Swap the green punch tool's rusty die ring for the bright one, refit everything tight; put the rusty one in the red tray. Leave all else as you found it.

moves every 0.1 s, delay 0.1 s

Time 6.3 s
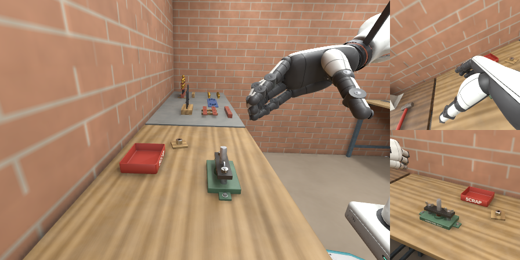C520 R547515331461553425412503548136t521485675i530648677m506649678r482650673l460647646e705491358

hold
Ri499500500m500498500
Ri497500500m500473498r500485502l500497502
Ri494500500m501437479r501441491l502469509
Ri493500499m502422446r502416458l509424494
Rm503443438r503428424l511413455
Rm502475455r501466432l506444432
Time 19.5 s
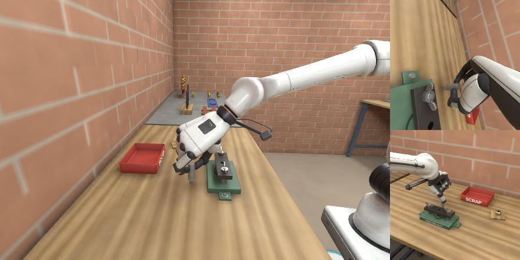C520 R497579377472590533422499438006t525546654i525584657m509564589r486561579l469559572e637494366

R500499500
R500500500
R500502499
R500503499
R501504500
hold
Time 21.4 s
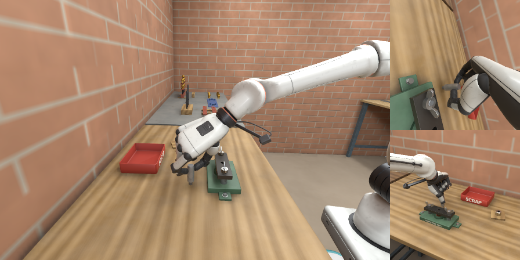C520 R496579377476590535416499446009t524544654i525586657m509564588r486561579l469559572e637494365

R501478501500501500500t498488502i498513499m500498509r500498506l500498505
R502472502499501500500t495485509i497516505m500497511r500498505
R503467504498501500500t495486516i497517516m500498510r500498509l501498508
R506471511496503501500t498486519i498516521m500500508r500499506l501500505
R510481517494505501500t503483514i500512514r500500505l500501504
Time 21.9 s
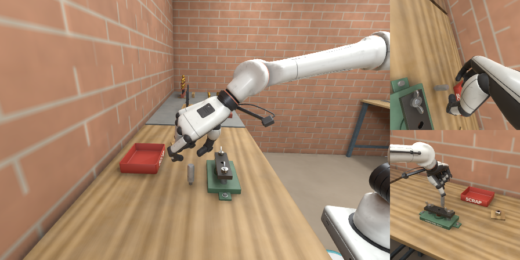C520 R497566377476591534415498447033t521528663i522604663m509561599r486559585l469557578e640494365

R511490519491507500500t502482507i500514506m500501503r500500503l501500502
R510494519489508500500t501483501i500517501r500500503l500500502
R510497520489509501500t500483500i500519501m500500501
R512497521489509501500t500481500i500519500r500499502l500499501
R513498523489509501500t499487500i500514499l501499501
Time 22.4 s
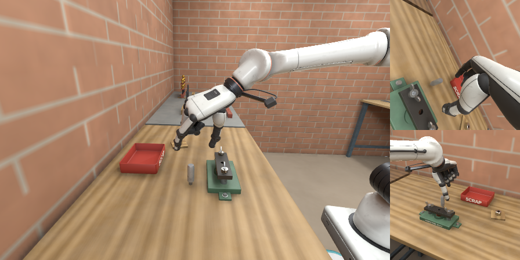C520 R502560386478595521409488460073t522503677i521631678m509562605r486558592l469557583e644493366

R513499523489508501500t499492499
R513500522490508500500l501499501
R512501521490509500500
R511506519491508500500
R510511516492506500500
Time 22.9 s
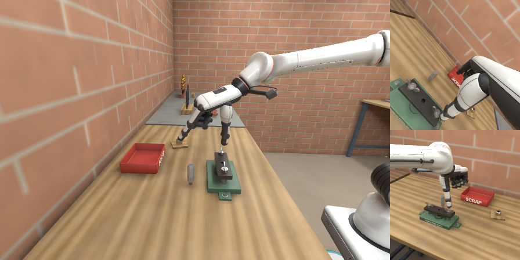C520 R509560397478598505404480479094t521488676i521645677m509562605r486557594l470555584e648493366

R506516509495504500500
R502517503498502500500
R501511500
hold
R501499500
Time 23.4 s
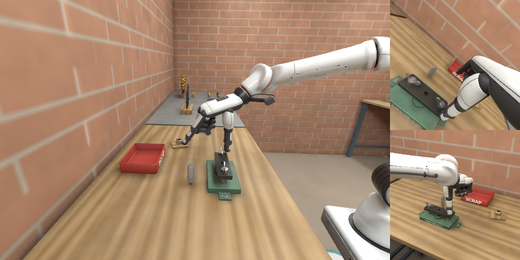C520 R511567401478598497403478487094t521488676i521645677m509562605r486557594l470555585e647493367

hold
R500499501
R495499504
R489499507499499500500
R482499505
R478499500500500501500
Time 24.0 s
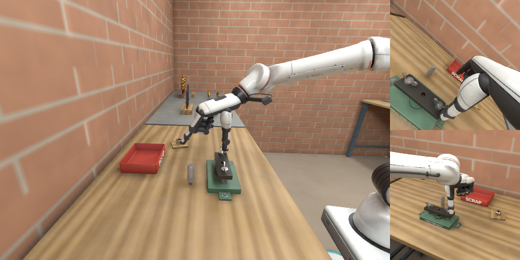C520 R509567403478598497403478486095t521487676i521645677m509562605r486557594l470555585e644493368

R479499490
R485499481t499503501
R495499475t500504501
R506499475
R517499480t503504501
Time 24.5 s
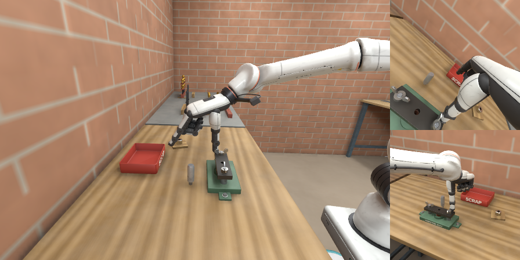C520 R500567398478598497403478486097t519485675i521645677m509562605r486557594l470555585e639494370

R524499487t506501501
R527499499t507497500
R525499511t505494499
R516499521t503492498
R507499525t500493498
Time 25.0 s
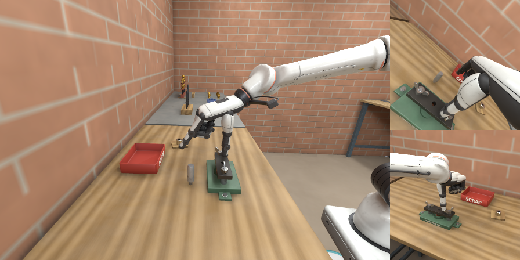C520 R510567393477597497404477486089t524493678i521645677m509562605r486557594l470555584e650493365

R495500524t497494498
R485500521t495496498
R478500511t494498499
R475499500t494501499
R479498488t495504500
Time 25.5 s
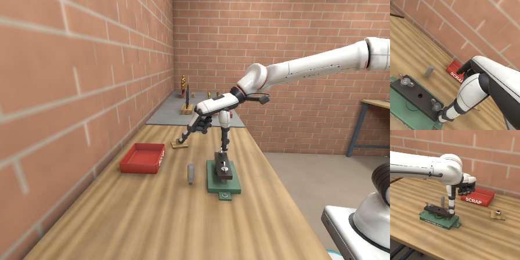C520 R508567403478597497404477486099t525483675i521645677m509562605r486557594l470555584e643493369

R486498480t497507501
R496498475t500510503
R507499475t503510503
R517499481t505508503
R524499489t506503501
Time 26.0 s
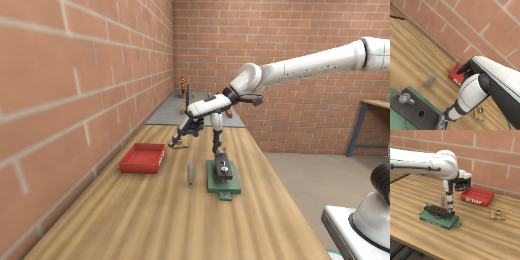C520 R501566394478598497404478486091t516491676i521645677m509562605r486557594l470555584e641494368

R526499501t506498500
R524499511t505496499
R515500521t503495499
R505500525
R493500524t498498500
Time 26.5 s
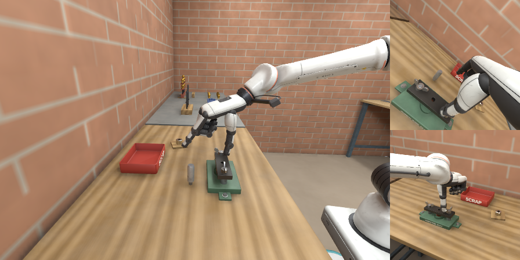C520 R512566395477597497404477486086t526496677i521645677m509562605r486557594l470555584e650493365

R484499520t495499500
R477499511t494501500
R474499500t493503500
R478499487t495503500
R486499479
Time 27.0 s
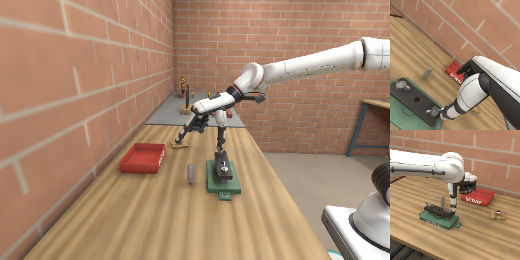C520 R504566403478598497403478486092t522489676i521645677m509562605r486557594l470555584e640494370

R498498475t500503501
R508499475t502503501
R518499482t504502501
R524499490t505500500
R526499502t505498500
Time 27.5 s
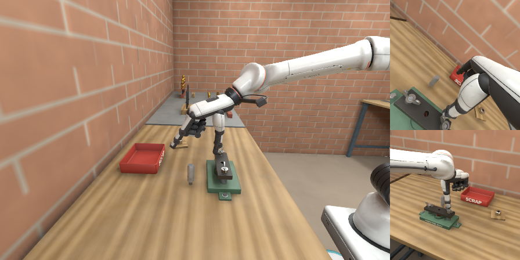C520 R503566392478597498404477486087t517495677i521645677m509562605r486557594l470555584e644493367

R523499513t505497500
R514499522
R505499526
R492500524
R483500520t495498499
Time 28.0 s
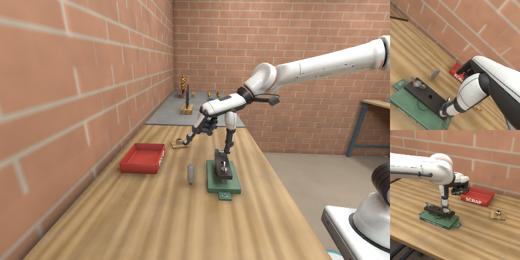C520 R512566398477597497404477487088t527494677i521645677m509562605r486557594l470555584e649493366

R477500509
R475499498t494503500
R479499486t496504501
R486499479
R498498475
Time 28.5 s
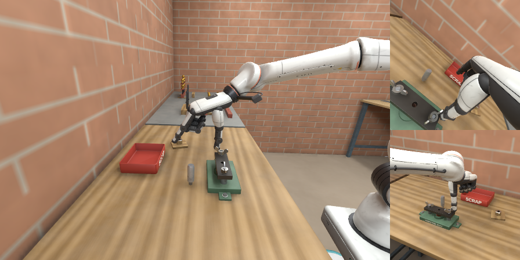C520 R501566401478598497403478486093t520489676i521645677m509562605r486557594l470555584e639494370

R509498476
R519498482t503501500
R525499491t504499500
R526499503t505498500
R522500514t505497500
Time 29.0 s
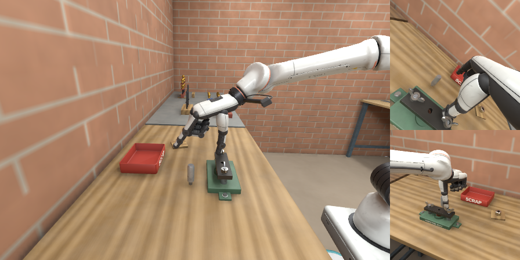C520 R506566391477597497404477486086t519496677i521645677m509562605r486557594l470555584e647493366

R514500522
R504499526t500497499
R491499524
R482499518t495499499
R480500510t494501500
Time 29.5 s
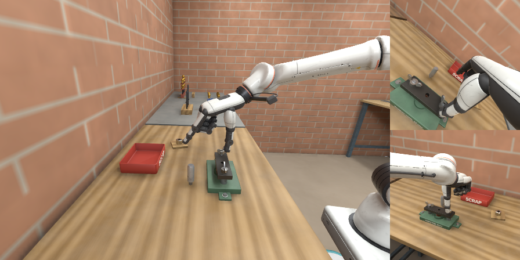C520 R511565401477597497404477487090t527492677i521645677m509562605r486557594l470555584e647493367

R482499502t494503500
R487499497t498497500
R492499497t499495500
R497499498
hold
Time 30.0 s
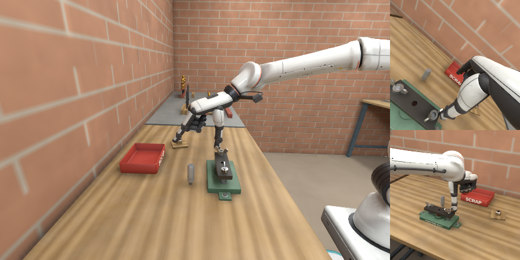C520 R503566403478598497403478486093t521489676i521645677m509562605r486557594l470555585e640494370

Rt501500500
hold
hold
hold
R501490500
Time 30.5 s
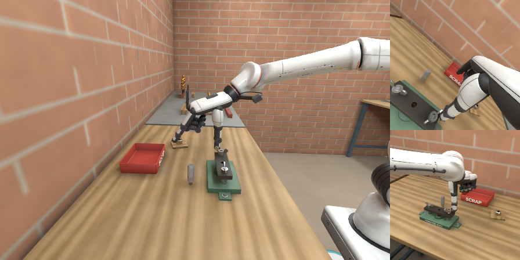C520 R502566403478597497404477486094t521488676i521645677m509562605r486557594l470555584e640494370

R501481498
R504475489
R507477478
R511484466
R513493458
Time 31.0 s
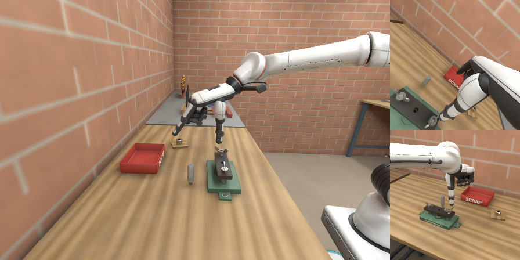C520 R503557398477597497404477486094t521488676i521645677m509562605r486557594l470555585e644493368

R514500454
R513506458500500499500
R510517469
R506526481
R503525492
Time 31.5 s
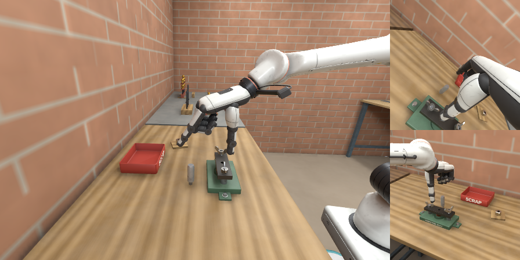C520 R510559376478598498403478487094t521488676i521645677m509562605r486557594l470555585e655493363

R501518498
R496509504
R489502508
R482499506
R477499500
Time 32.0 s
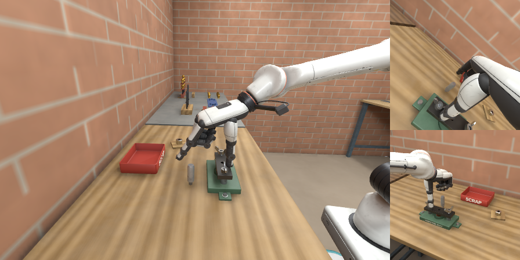C520 R508567375478598497403478486094t522488676i521645677m509562605r486557594l470555585e652493364

R478499489
R485499480
R497499475t500504501
R508499475
R519499481t504503501
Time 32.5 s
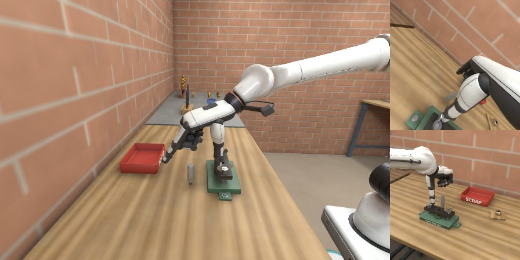C520 R499567369479598497403479486096t518486675i521645677m509562605r486557594l470555585e644493365

R526499489t508501501
R528499503t507496500
R524499515
R514499524t502493498
R502499527t499494498
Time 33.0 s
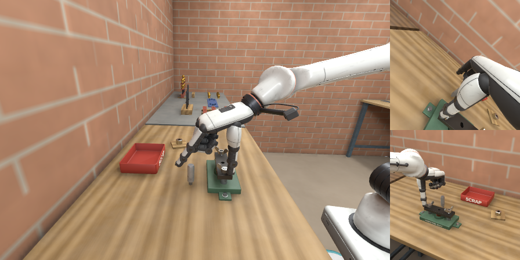C520 R510567366478597497404477486090t525492677i521645677m509562605r486557594l470555585e656493363

R489500524t497495497
R480500517t495496498
R475500506t494500499
R476499494t494504501
R482498482t496509502
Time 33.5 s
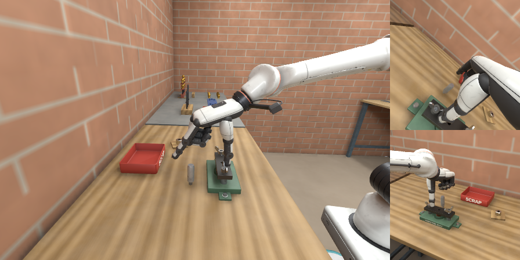C520 R504567376479598497403479487100t524482674i521645677m509562605r486557594l470555585e648493365

R491498476t498510503
R504499475
R515499477t503505501
R524499487t505501500
R527499498t506498500
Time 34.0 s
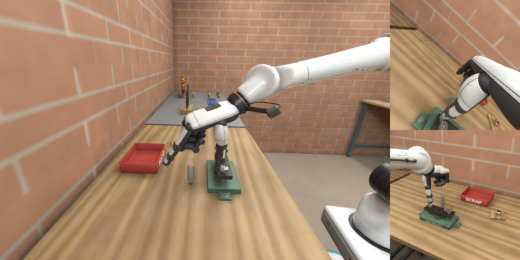C520 R500567366479598498403479486089t517493676i521645677m509562605r486557594l470555585e648493364

R525499511t506498501
R518499520t504496500
R507499526
R495500527t498496499
R483500521
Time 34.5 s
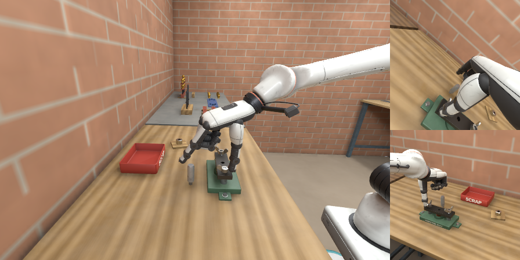C520 R511566370478597497403477487087t527495678i521645677m509562605r486557594l470555585e657493363

R476499511t494500499
R474499498t493503500
R478499487t494504500
R488499478t497505501
R498499474t500504501
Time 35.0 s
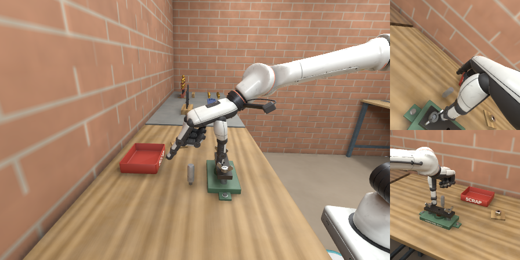C520 R500566374479598497403479486093t519489676i521645677m509562605r486557594l470555585e645493365

R511498476t502503501
R521499482t504501501
R526499494t505499500
R526499506t506497500
R521499517t505496499
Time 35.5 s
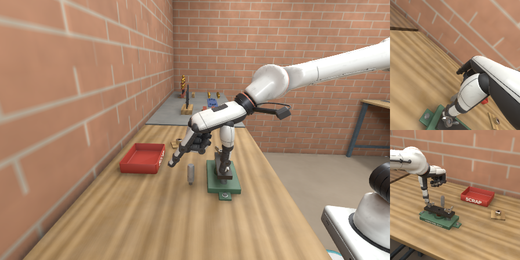C520 R506566364478598498403478486086t519496677i521645677m509562605r486557594l470555585e652493364

R512499524t502495499
R499500526t500496499
R488500524t497497499
R478500516
R473499505t494502500
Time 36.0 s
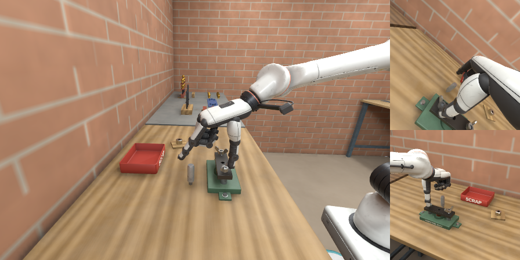C520 R509566374478598497403478487091t528491676i521645677m509562605r486557594l470555585e654493364

R476499491t494504501
R483498481
R494498475t499505501
R505499474t501503501
R517499480t503502501
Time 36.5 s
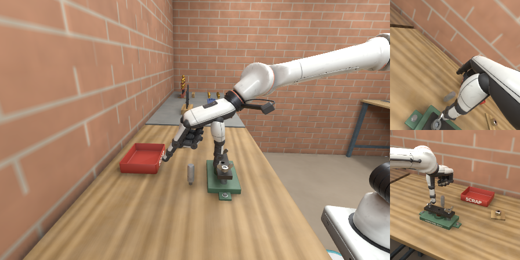C520 R499566369479598497403479486091t518491676i521645677m509562605r486557594l470555585e645493365

R525499488t504500500
R527498501t505498500
R524499512t505497500
R515500522t503494499
R505499527
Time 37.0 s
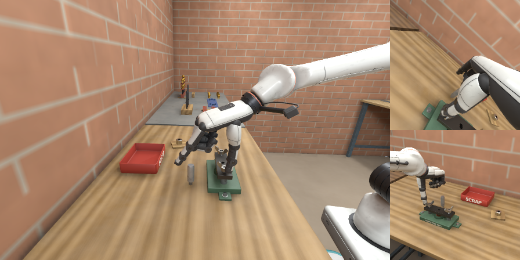C520 R509566365478597497404478486085t522497677i521645677m509562605r486557594l470555585e656493363

R491499525t498498499
R482499519t496499499
R480500511t495501500
R483499502t494503501
R488500497t497497500
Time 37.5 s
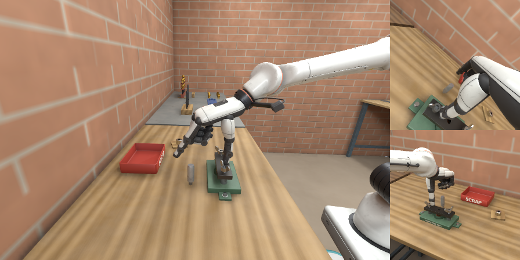C520 R506566376479598497403478487090t524492676i521645677m509562605r486557594l470555585e650493365

R492499496t499496500
R496499498t500496500
hold
hold
R501489500500499500500t500504501i500497501
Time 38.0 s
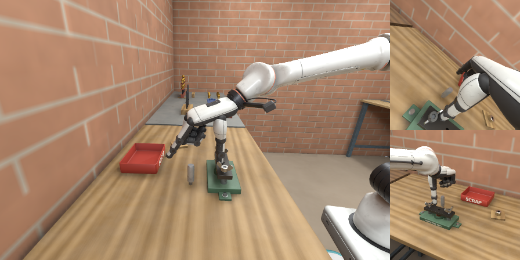C520 R501566375479598497403478486094t521488676i521645677m509562605r486557594l470555585e646493365

R502480500500497500500t500510501i500492501
R508484500501492498500t500514501i500488501
R514495500502487496500t500511500i500489500
R516502499502484495500t500508499i500491499
R518505498502484495500t500509499i500491499
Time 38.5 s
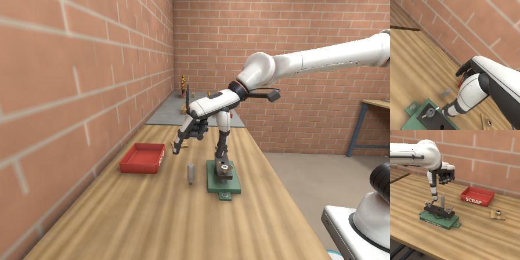C520 R504560375482598497405481475075t521501677i521633679m509562605r486557594l470555585e646493365

R519508498501484495500t500510500i500490500
R519508498501484495500t500512500i500488500
R519508499502484495500t500511500i500487497
R519508498502483494500t500510496i500488492
R519507498502484494500t500508493i501488483
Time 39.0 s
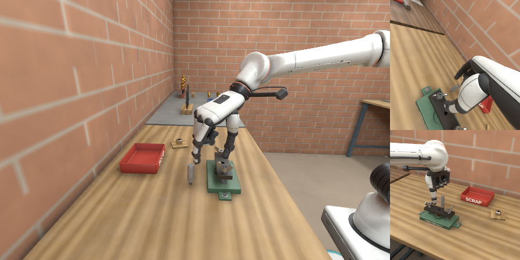C520 R515564373490599497416490447051t521516677i521615677m509562605r486557594l470555585e644493367

R518508498502485494500t501509485i502489482
R514506498501489496500t501507485i502490487
R509504499500492497500t500503492i502492495
R506501500t501505492i500498499
Rt501505495i500497500
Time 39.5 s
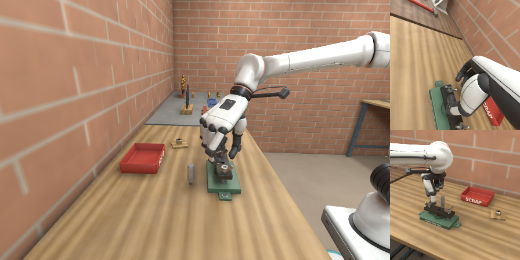C520 R523568372498600499430497429029t523529660i524597657m509562605r486557594l470555585e641494368

R501500500500500499500t502507495
Rt500502498
Rt500502500
R501500500t500501500
R501505500t500503499i500497499m500500499r500500499l500500499
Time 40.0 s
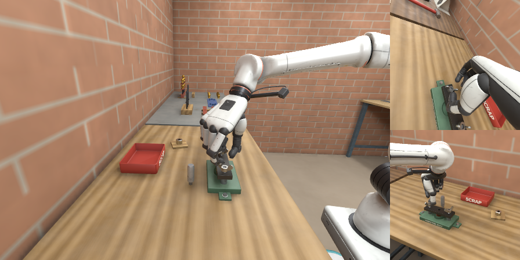C520 R523568372499600499431498428021t523535655i524595657m509561605r486557594l470555585e640494368

R500510500t501503500i500500499m500500501r499500500l500501500
R500513500m500500501l500500501
R501513500i500501500r500500501l500500501
R501512500501500501500
R501510500
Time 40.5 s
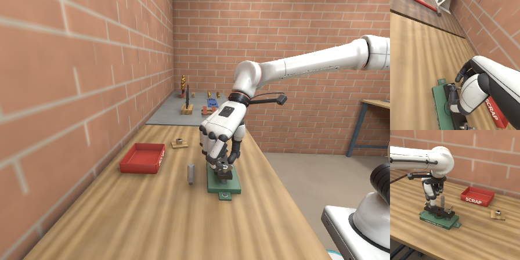C520 R523573372499600499431499428018t524539655i524594656m509561606r486557594l469555585e639494368

hold
hold
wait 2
Rt500503499i500497500
Rt500505499i500495500
Rt500505500
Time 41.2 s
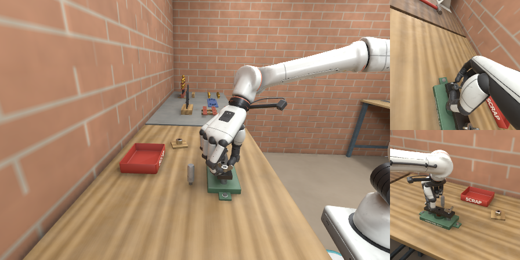C520 R523576372499600500431499428016t524540655i524593656m509561606r486557594l469555585e639494368

Ri501495500
Ri501495500
Rt500502500i501495500
Rt500502500i500495500
Rt500503500i500495500
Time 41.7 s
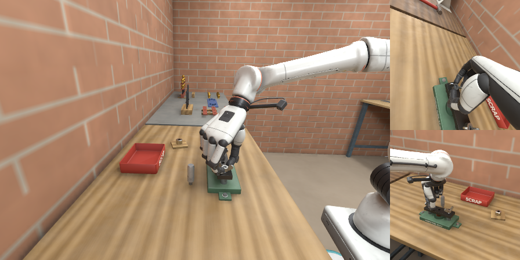C520 R523576372499600500431499428007t524545655i525586657m509561606r486557594l469555585e639494368

Rt500504500i499500500
R501500501t500504500
Rt500501499i500497499m500501499r500500499l501500499
Rt500502498i501493498m500500496r500501497l501501497
Rt501504497i502491496m500499495r500500496l501501496
Rm500500495r500500496l501501496
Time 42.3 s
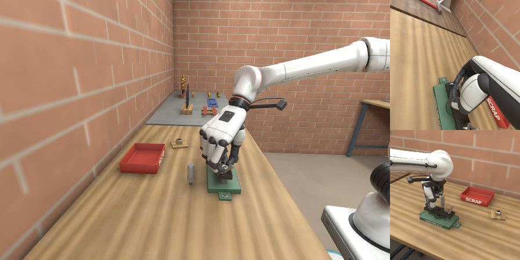C520 R523576372499600499431499428004t524547654i525584657m509562603r486557592l470556583e639494368

R501498501t501506498i501492497m500500495r500500496l501501496
R501491501m500500495r500500496
R501486498m500500496r500500496l500501497
R501488487m500500496r500501496l500500497
R501496474500501500500m500500496r500501496l500501497
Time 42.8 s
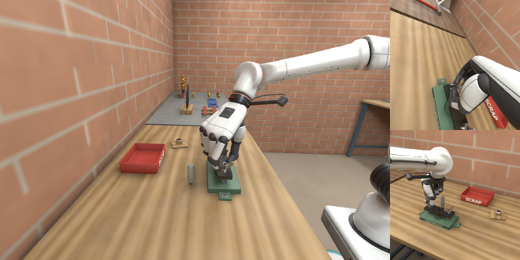C520 R523573371499600500431499428004t524547654i525583657m509561596r486557586l470557578e640494368

R501509464500502500500m500500496r499501496l500501497
R501519457500502500500m500501496r499501496l500501497
R502524455500502500500
R502525459499502501500m500502498r500502498l500501498
R501526473499502501500
